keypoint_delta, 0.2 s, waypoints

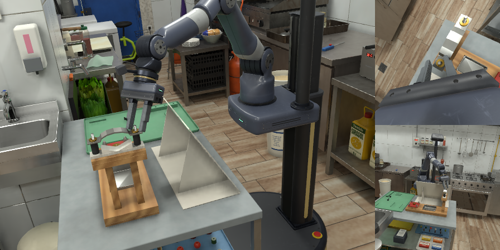R -177 417 879, -26 84 -47, -88 0 48, 33. Base. Camera 1556, -4 43 90, 100 8 0

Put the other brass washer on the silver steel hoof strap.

R500480499504500500496500504 B500500500
